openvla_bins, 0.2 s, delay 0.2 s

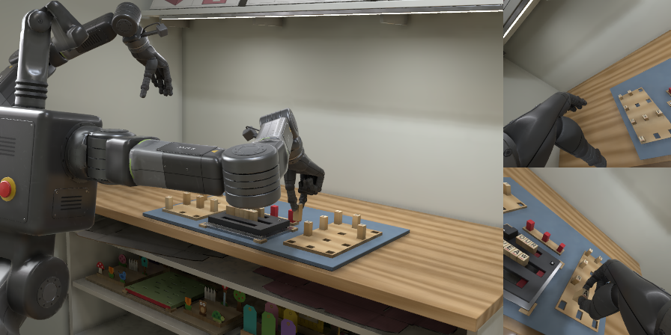R 112 87 1405, -2 98 19, 65 -14 75, 4, tips 16 32 124, 16 58 125, 7 44 67, -10 40 59, -21 39 53. L -269 -211 1667, -2 98 19, -47 16 -87, 96, tips 15 12 123, 21 -106 124, 4 -106 125, -13 -107 122, -28 -104 102. Base. Camera 466, 2 -98 -19

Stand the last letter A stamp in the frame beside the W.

106 123 152 128 128 128 0 128 128 128 128 128 128 128 128 127 128 128 127 128 128 128 128 128 128 128 128 128 255 128 128 128 128 128 128 128 128 128 128 128 128 128 128 128 128 128 128
